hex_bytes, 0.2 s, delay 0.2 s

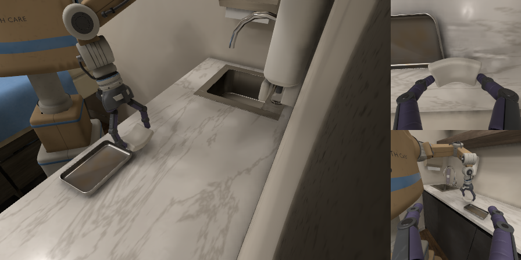R -612 275 497, 97 7 25, 26 -7 -96, 126, tips 0 -74 146, 0 74 147. L -163 426 484, 30 94 -17, 49 0 87, 83, tips 0 50 146, 0 -50 146. Camera 1400, 2 64 76, 100 -3 0

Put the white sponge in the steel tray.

7FF7FE7F48008008000008008008008008008008DD6067A48008008005FA800800800800800800
